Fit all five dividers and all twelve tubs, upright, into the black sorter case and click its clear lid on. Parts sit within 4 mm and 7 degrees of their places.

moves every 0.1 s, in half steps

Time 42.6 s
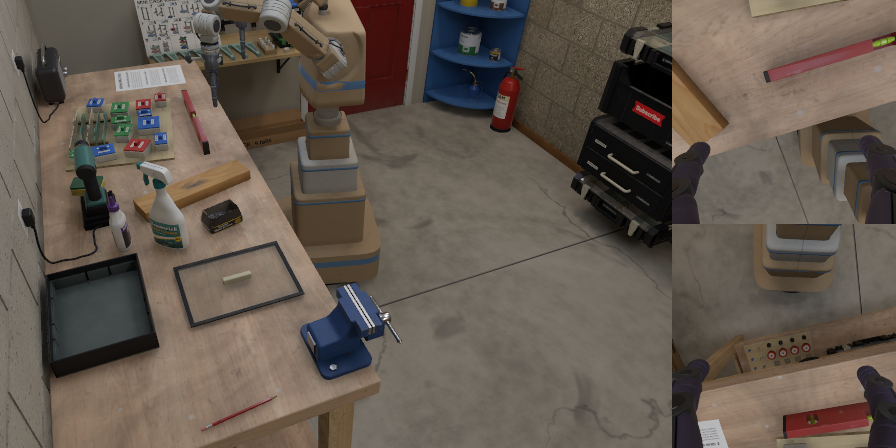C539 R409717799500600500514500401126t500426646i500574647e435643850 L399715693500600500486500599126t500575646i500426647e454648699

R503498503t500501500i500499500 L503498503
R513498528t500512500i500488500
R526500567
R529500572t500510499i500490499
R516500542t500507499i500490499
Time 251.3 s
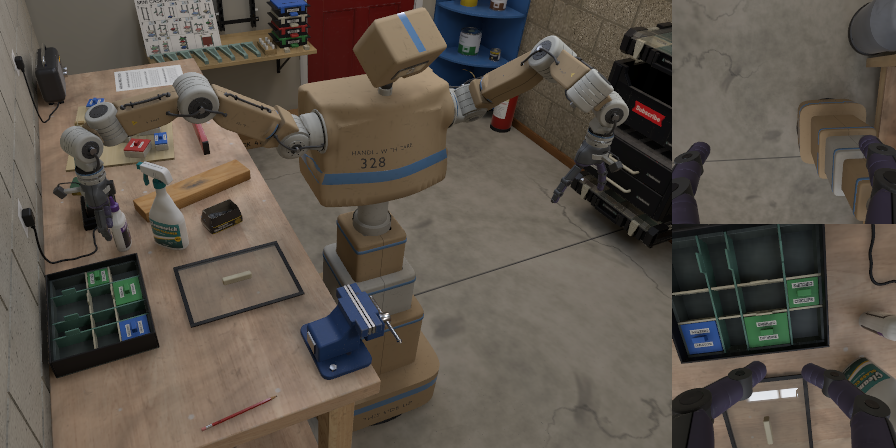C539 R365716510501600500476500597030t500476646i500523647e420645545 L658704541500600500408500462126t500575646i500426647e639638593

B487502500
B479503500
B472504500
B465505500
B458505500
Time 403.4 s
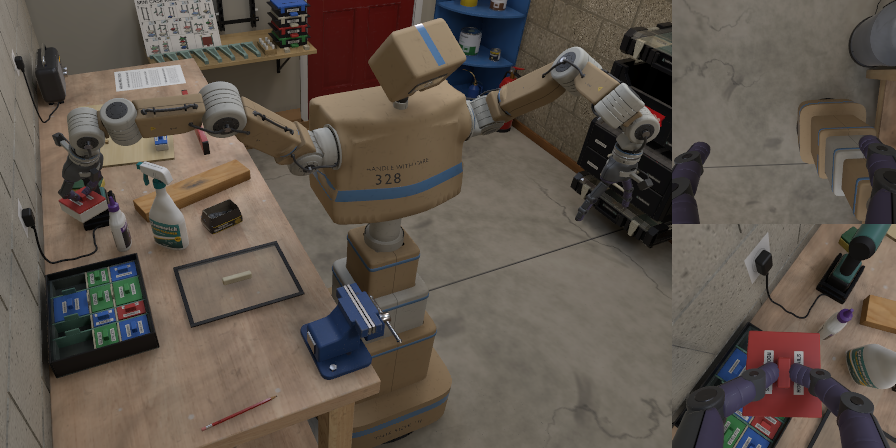C539 R354692511462588528559499581006t500489645i500511646e440639519 L668705523500600500408500461126t500575646i500426647e648637575

B506499500
hold
hold
hold
hold
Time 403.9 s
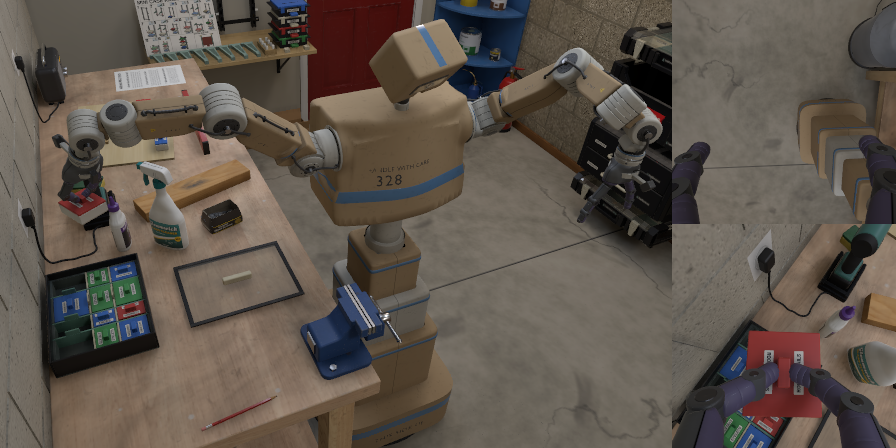C539 R355692510462588528559500581006t500489645i500511646e441639517 L668704522500600500408500461126t500575646i500426647e648638573

hold
R501506492500494500500
R501518481500486500500
R500534464500478500500
R502544449498470499500
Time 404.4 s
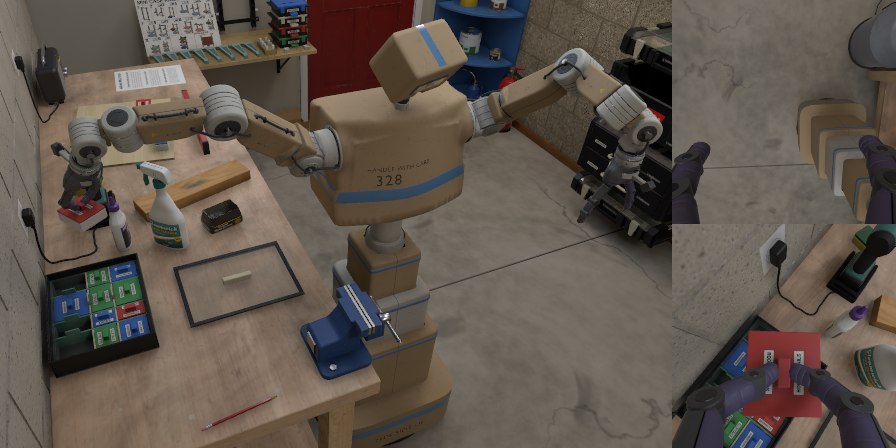C539 R354696506460588525551499586006t500489645i500511646e441640516 L668705521500600500408500461126t500575646i500426647e648638573

R501558434498460499500
R499570423500454500500
R497578416499450502500
R498578414497448501500
R498578414498446499500
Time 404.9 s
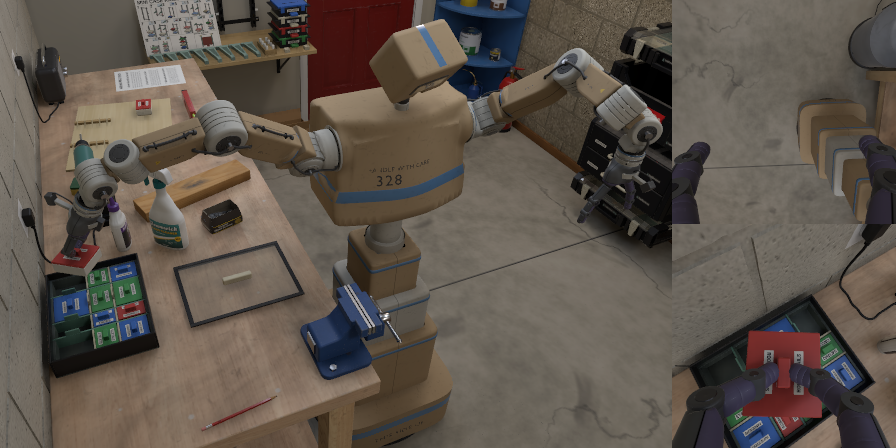C539 R354715485454588508514499599006t500489645i500511646e440646510 L668705521500600500408500461126t500575646i500426647e648638573

R498576414498446499500
R498578414498448499500
R497576416496450501500
R497568427497456501500
R499556444497464501500
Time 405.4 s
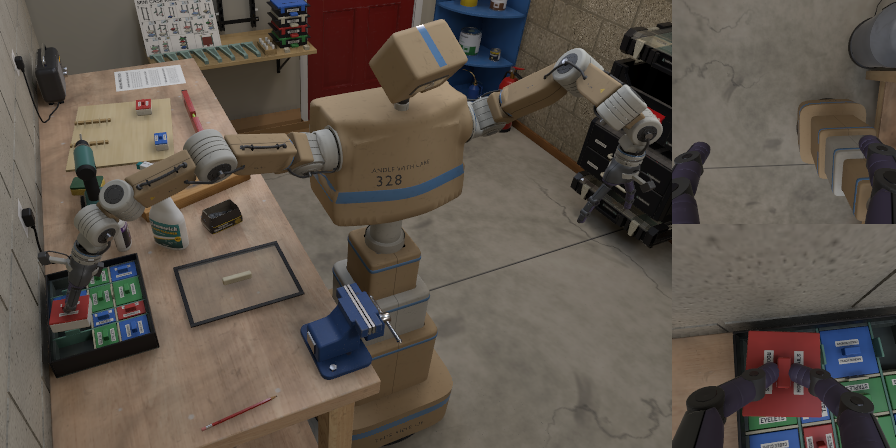C539 R353735463455589488472499596006t500488645i500511646e433661505 L668704521500600500408500461126t500575646i500426647e648638573

R500542466497476501500
R500530483498486499500
R500514494498494499500
R502502501
hold
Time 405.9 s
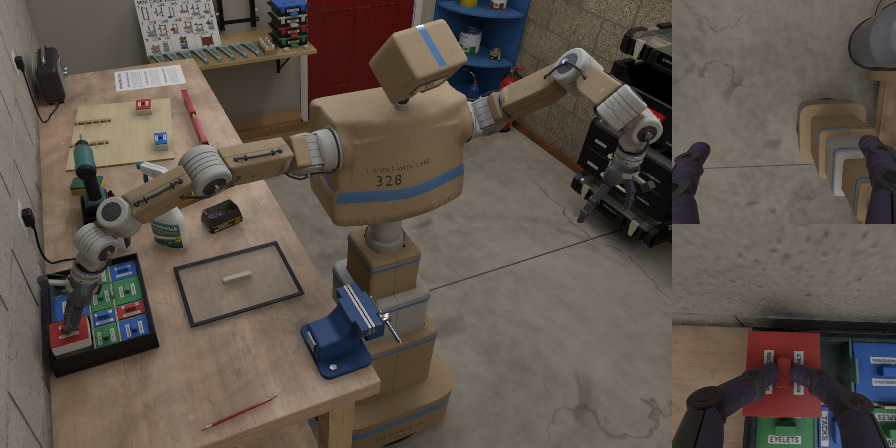C539 R353743457457589482461500592006t500489645i500511646e430669505 L668704521500600500408500461126t500575646i500426647e648638573

hold
hold
hold
R501496503
R502494501
hold
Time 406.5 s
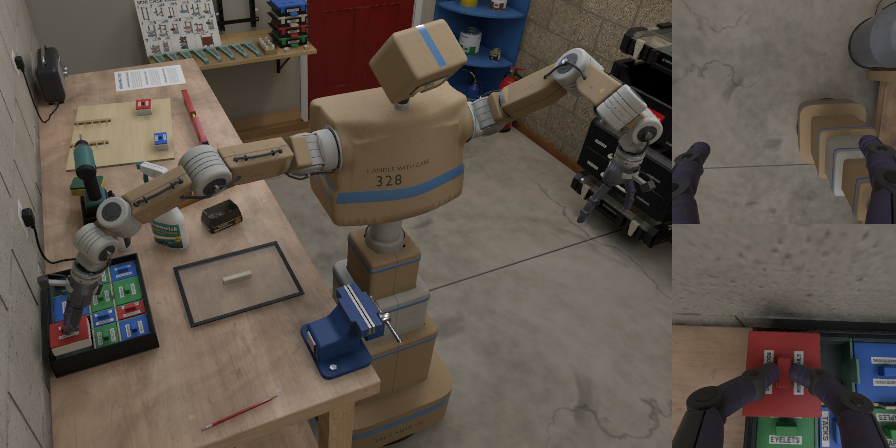C539 R353743457457589482461500592006t500489645i500511646e430669505 L668705521500600500408500461126t500575646i500426647e648638573

R503494503
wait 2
R497498508
R493502512
R494508511
R500512506
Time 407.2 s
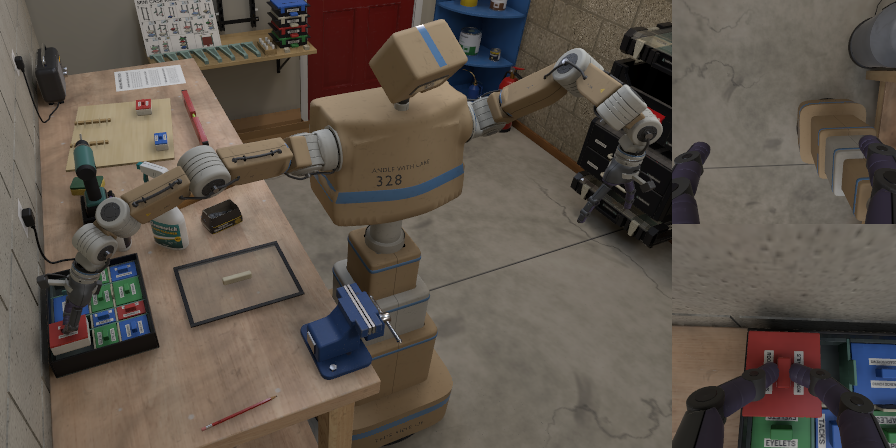C539 R352744458457589482461500592006t500489645i500511646e429670506 L668705521500600500408500461126t500575646i500426647e648638573

R503518503
R503524503
R501530504
R501536504
R503536503
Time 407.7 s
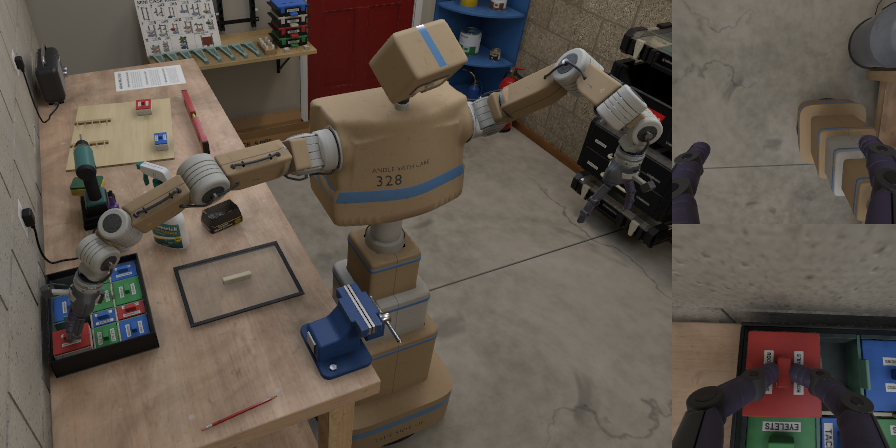C539 R352752458457589482461500592006t500489645i500511646e428675505 L668705521500600500408500461126t500575646i500426647e648638573

R502532505
R503520503
R503510503
R503502503
hold
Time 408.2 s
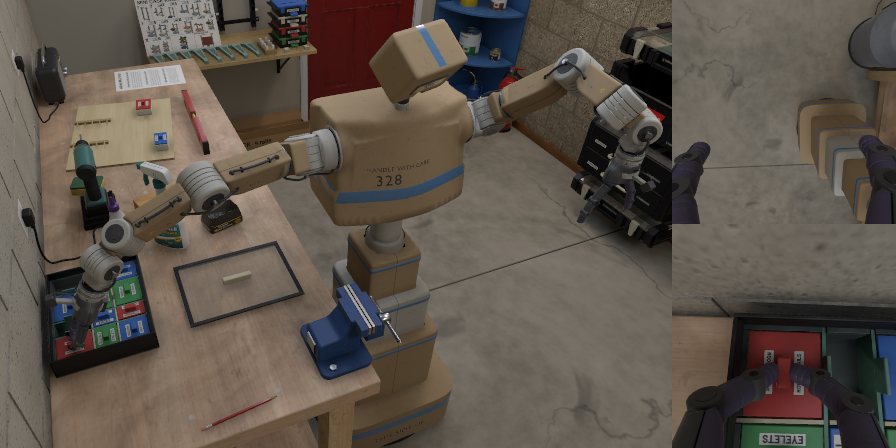C539 R352758458457588482461500592006t500489645i500511646e428679505 L668705521500600500408500461126t500575646i500426647e648638573

hold
Rt500516492i500476488
Rt500506498i500491497
Rt500499500i500501500
Rt500497500i500503500
Rt500497500
Rt500498500
R502496505
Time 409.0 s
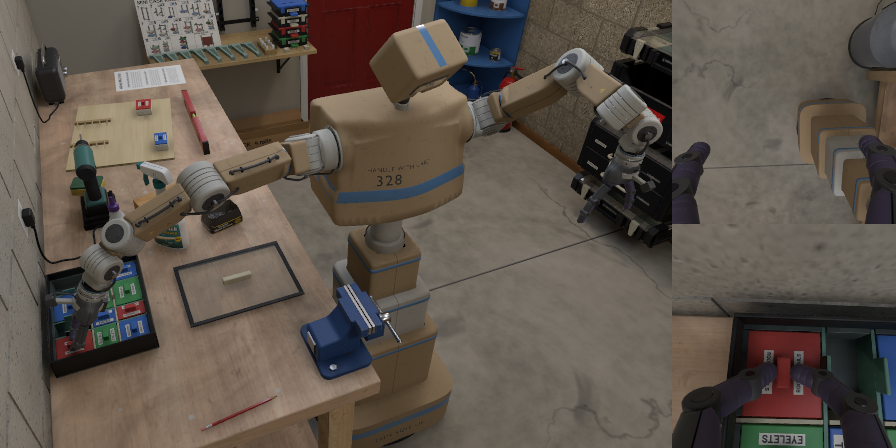C539 R352758458457589482461500592011t500486645i500513646e428679505 L668705521500600500408500461126t500575646i500426647e648638573

R502484505i500502500
R502466505500502500500t500499500
R502444511499506502500i500501500
R504428525500512500500i500501500
R503418550500524500500t500499501i500501501e517424511
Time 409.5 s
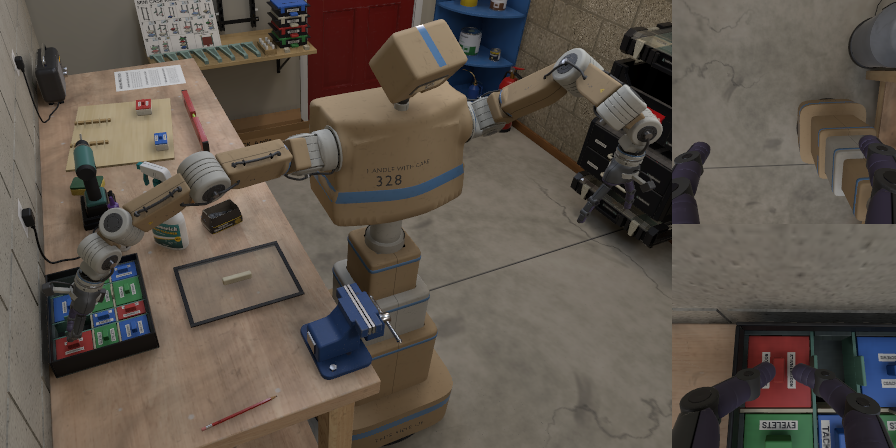C539 R352749460456588483464500593014t500484645i500515646e430671505 L668705521500600500408500461126t500575646i500426647e648638573

R501416573500534500500i500502501
R502412588502542501500t500499501
R500406594502546501500
R500406594503548499500
R500406592503548499500
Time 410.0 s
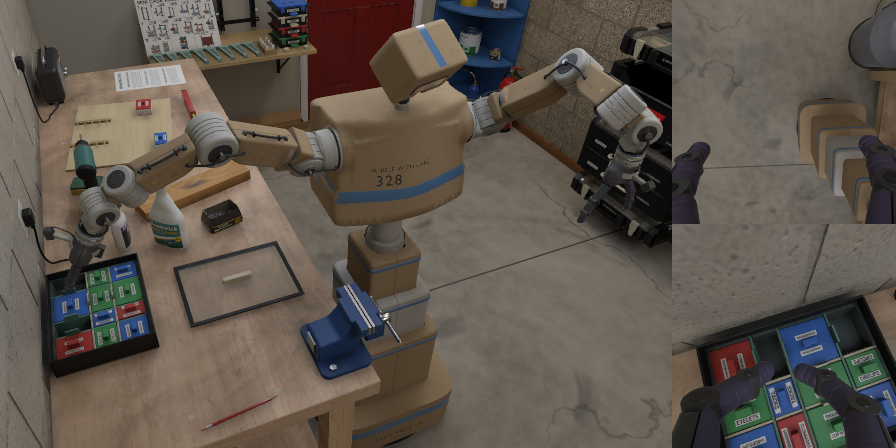C539 R351727481453588499499501600017t500483646i500516647e435651511 L668705521500600500408500461126t500575646i500426647e648638573

R500406592502548501500
R500406592502548501500
R500418581501542498500
R500430568501534498500
R500448551502526501500
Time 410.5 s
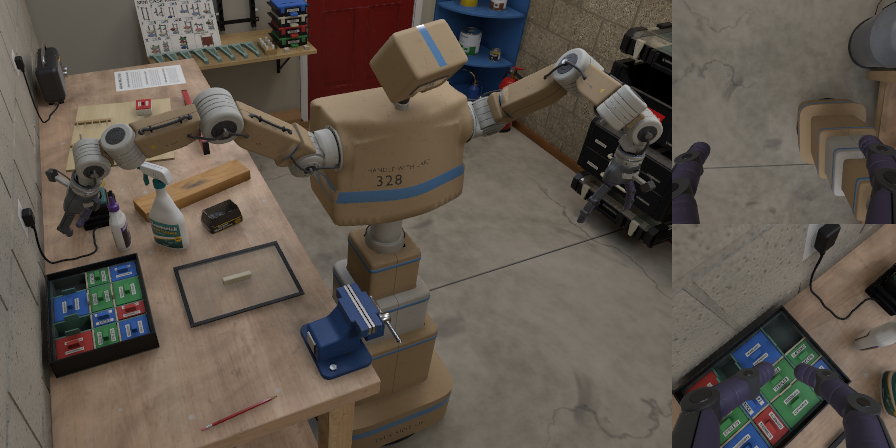C539 R350706502456589516535501594017t500483646i500517647e438641518 L668705522500600500408500461126t500575646i500426647e648638573

R500464536502518501500
R501478520502510501500
R501490509
hold
hold
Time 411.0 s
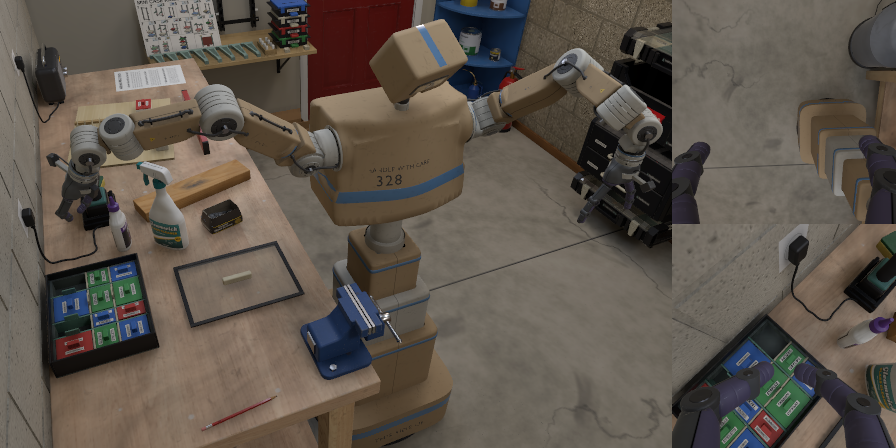C539 R350701507458588520543500590017t500483646i500517647e438640518 L668705521500600500408500461126t500575646i500426647e648638573

B499500500
B495501500
B490502500
B483504500
B477505500
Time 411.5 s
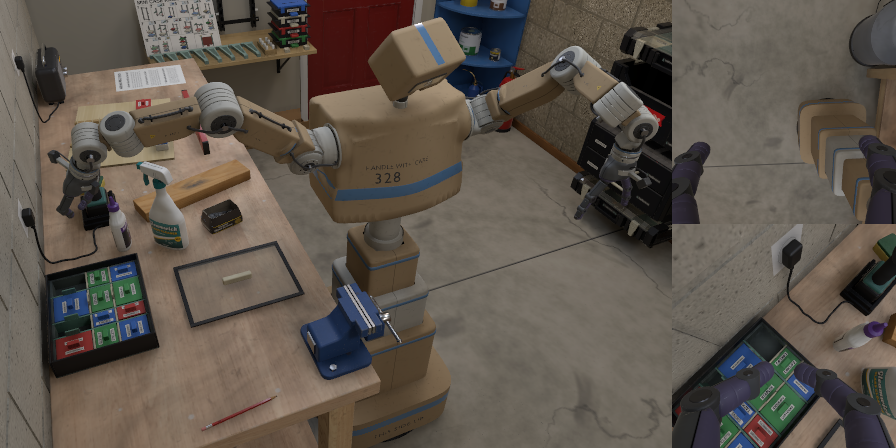C539 R349702511458588520543500590017t500483646i500517647e438640522 L667705526500600500408500461126t500575646i500426647e648637577

B471506500
B466507500
B461509500
B455510500
B450510500
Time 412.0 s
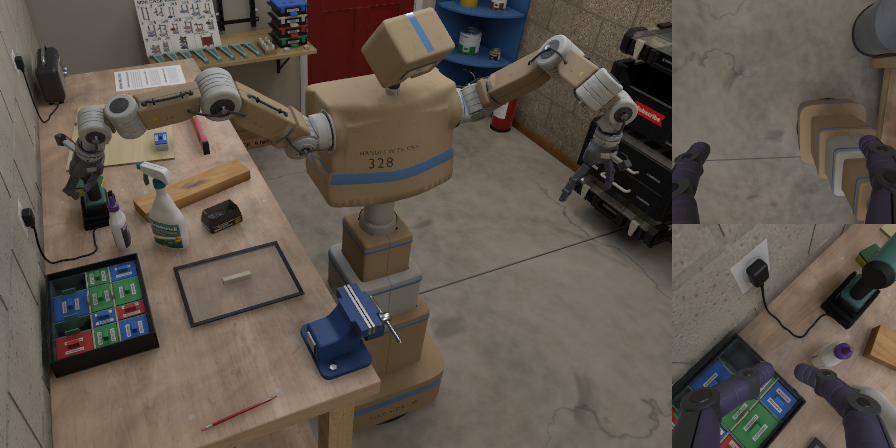C539 R346701531457588520543500590017t500483646i500517647e434640540 L663705546500600500408500461126t500575646i500426647e644638595

B445511501
B441513501
B437514500
B435514500
B431514500
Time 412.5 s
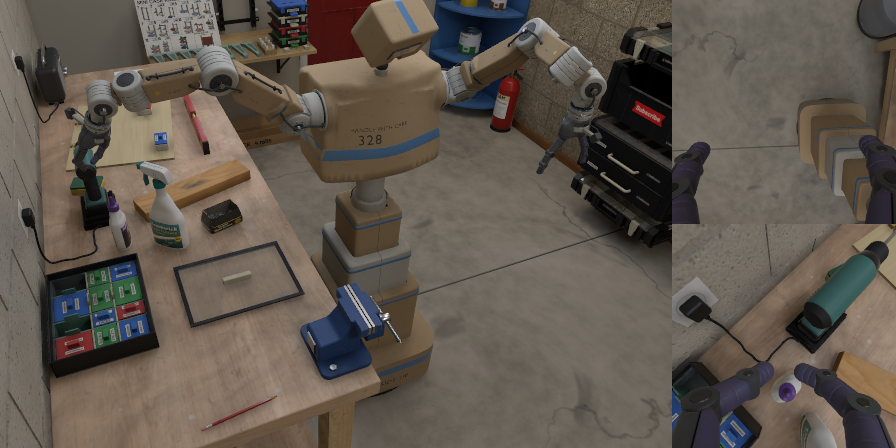C539 R340701562457588520543500590017t500483646i500517647e428640570 L657705577500600500408500460126t500575646i500426647e638638625

B428515500
B428516500
B426516500
B424516500
B422516500
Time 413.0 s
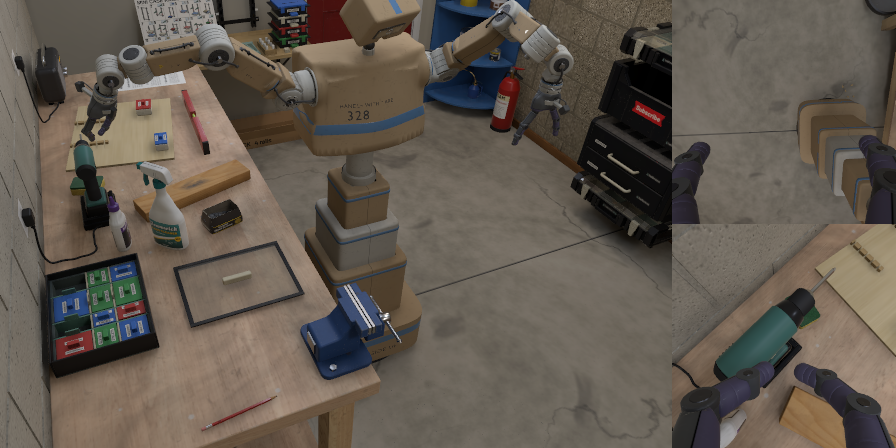C539 R332701600457588520543500590017t500483646i500517647e421640609 L650705616500600500408500460126t500575646i500426647e630638663

B424516500
B423516501
B423517501
B424517500
B426516500
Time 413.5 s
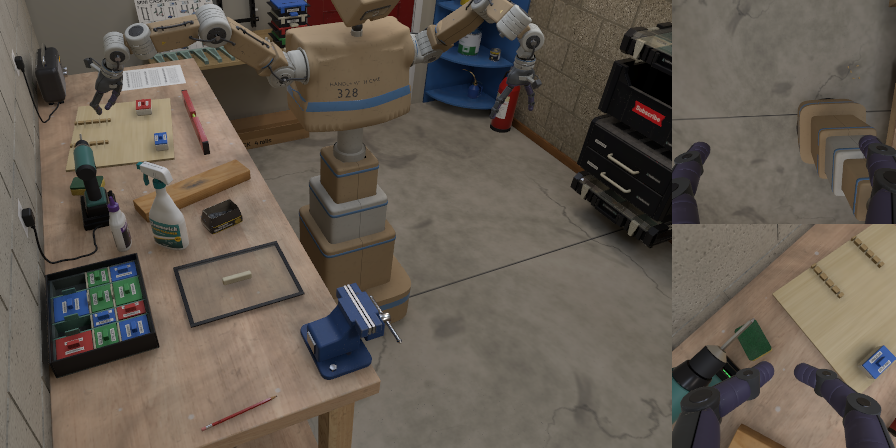C539 R324701639457588520543500590017t500483646i500517647e413640647 L642705655500600500408500460126t500575646i500426647e623638702

B428515500
B431514500
B434514500
B437514500
B442513500
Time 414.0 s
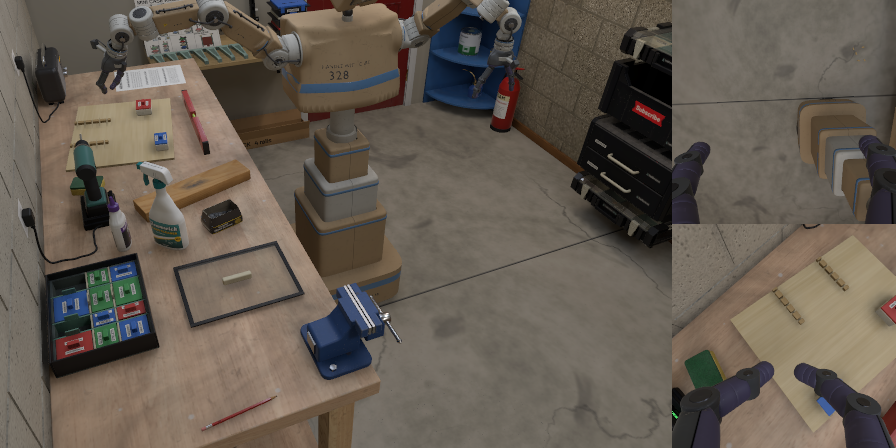C539 R317702673457588520543500591017t500483646i500517647e406640682 L635704689500600500408500460126t500575646i500426647e616638737

B445512500
B450510501
B454509501
B461508500
B466508500
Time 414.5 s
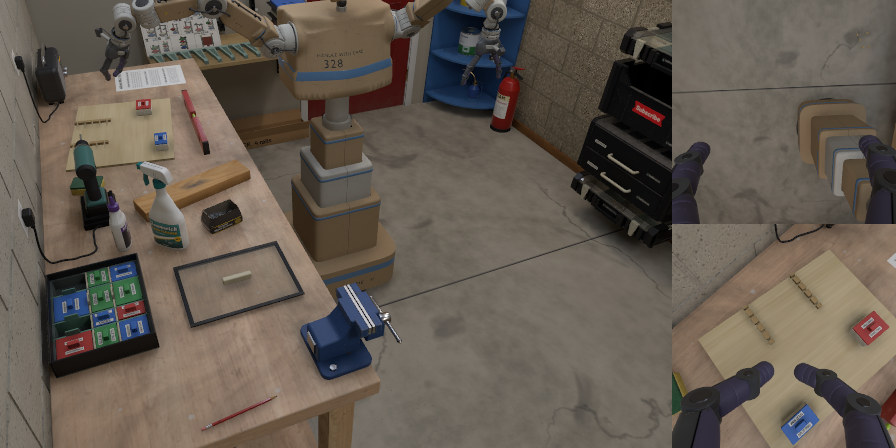C539 R312702697458588520542500591017t500483646i500517647e401641707 L630704713500600500408500460126t500575646i500426647e610638762

B471507500
B476505500
B482503500
B489502500
B495501500
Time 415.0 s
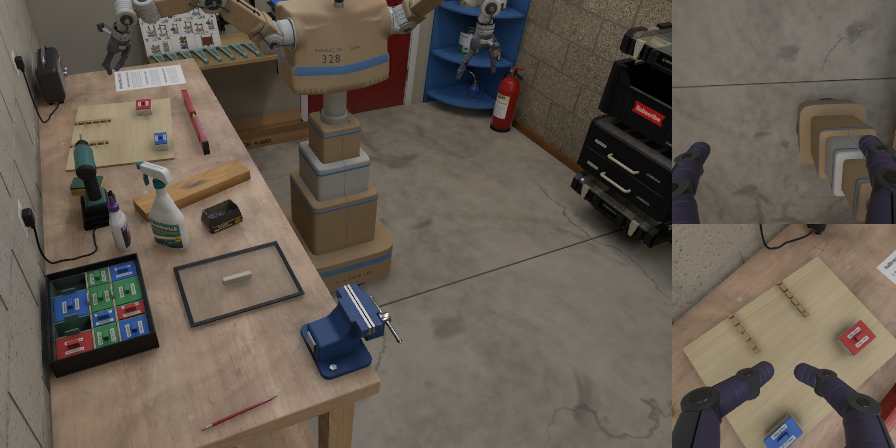C539 R310702707458588520542500591017t500483646i500517647e399641718 L628704723500600500408500460126t500575646i500426647e608638773

hold
hold
hold
hold
hold
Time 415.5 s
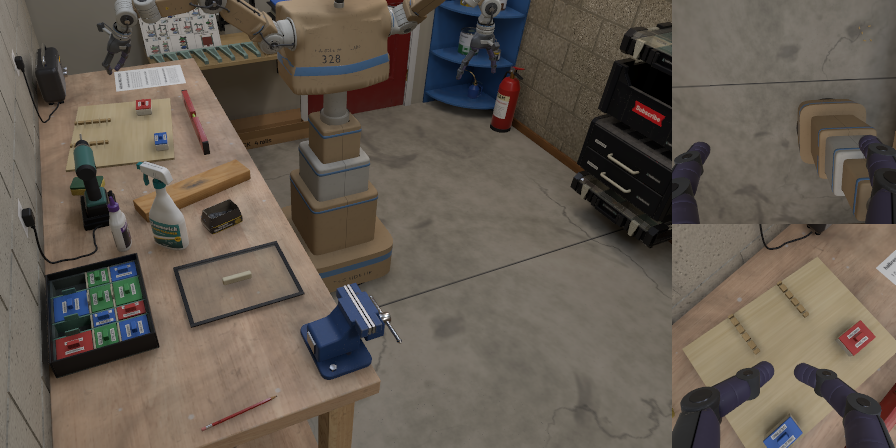C539 R310701707457588520542500591017t500483646i500517647e399640719 L628705723500600500408500460126t500575646i500426647e608638774

hold
hold
R501508515500506500500
R501522532500514500500
R500542553500522500500
R498556570500530500500
